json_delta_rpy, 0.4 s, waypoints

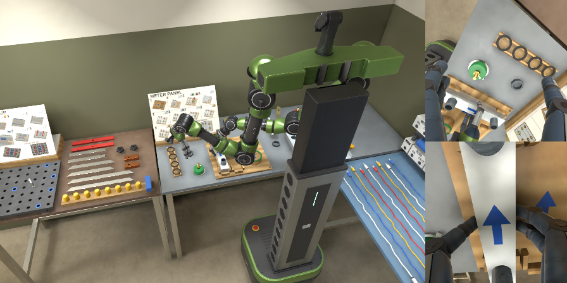R 345 343 46, 0 0 -100, -3 -100 0, 45, tips 0 -31 145, 12 31 147, -12 31 147. L 287 584 201, 0 0 -100, 88 47 0, 126, tips 0 75 145, 12 -74 147, -12 -74 147. Base. Camera -987 693 1423, 71 -17 -68, -24 -97 -2

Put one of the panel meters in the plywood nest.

{"right": {"position": {"x": 0.4, "y": -0.5, "z": -0.4}, "grip": 0.49, "thumb": {"thumb_x": 0.0, "thumb_y": -9.1, "thumb_z": -0.1}, "index": {"index_x": 0.0, "index_y": 8.1, "index_z": 0.0}, "middle": {"middle_x": 0.0, "middle_y": 8.1, "middle_z": 0.0}}, "left": {"position": {"x": 0.1, "y": 0.1, "z": 0.0}, "rotation": {"roll": 0.1, "pitch": 0.0, "yaw": 0.0}}, "base": {"forward": 0.1, "left": -0.1, "turn_left": 0.0}}
